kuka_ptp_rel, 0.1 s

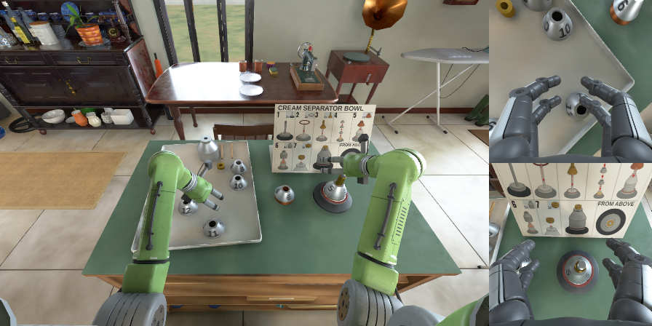R joints 24 -23 82 67 50 -101 100, 595 -341 189, 71 3 -70, 4 -100 0, 110, tips 19 -63 147, 18 63 147, -18 62 147, -18 -62 147. L joints -1 -34 96 50 60 -120 99, 512 108 103, 25 -33 -91, -62 -78 12, 29, tips 18 23 146, 18 -23 147, -18 -23 147, -18 23 146. Torso joints 725. Base. Camera 113 -1 693, 70 0 -72, 0 -100 0

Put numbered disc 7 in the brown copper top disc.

R: PTP_REL {A1 -3.45, A2 -1.44, A3 0.95, A4 1.16, A5 -2.39, A6 0.04, A7 2.80}
R: GRIP(110.2)
L: PTP_REL {A1 4.38, A2 -1.41, A3 -0.03, A4 1.01, A5 3.04, A6 -1.53, A7 -2.40}
L: GRIP(29.7)
